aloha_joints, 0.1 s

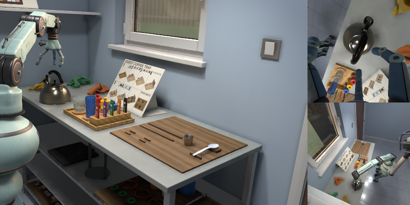R joints -51 57 35 -3 86 52, 436 527 233, -1 0 -100, 100 -3 -1, 110, tips 0 -99 136, 39 22 147, -39 23 146. Torso joints 319. Base. Camera -361 -1270 560, 65 71 -28, 75 -66 5
[-0.884, 0.994, 0.609, -0.051, 1.497, 0.912, 0.77, 0.000, -0.099, 0.136, 0.039, 0.022, 0.147, -0.039, 0.023, 0.146, 0.319, 0.000, 0.000, 0.000]

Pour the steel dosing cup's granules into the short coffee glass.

[-0.884, 0.965, 0.593, -0.050, 1.542, 0.910, 0.80, 0.000, -0.106, 0.132, 0.039, 0.023, 0.147, -0.039, 0.022, 0.146, 0.319, 0.000, 0.000, 0.000]
